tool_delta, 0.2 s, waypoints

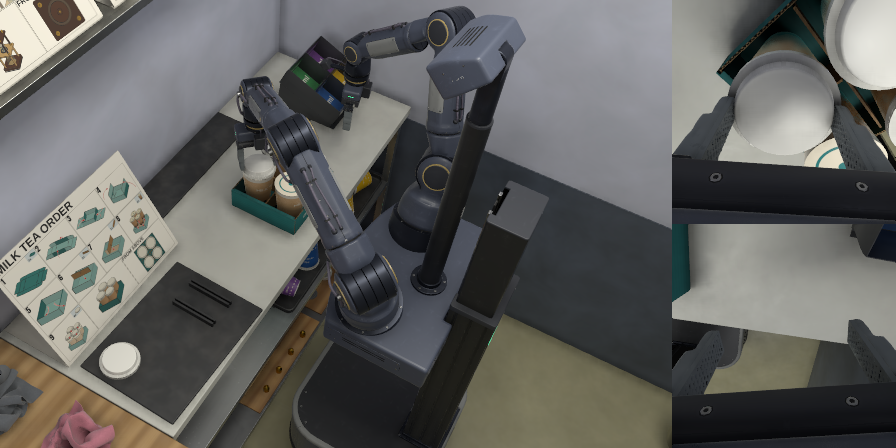R 165 1398 1550, 0 100 0, 23 0 97, 101. L -80 1414 1353, 3 99 -10, 96 0 28, 78. Base. Camera 1564, 7 77 63, 100 -9 0

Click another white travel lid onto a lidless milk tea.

R500500500 L497500502500503500490 B500500500
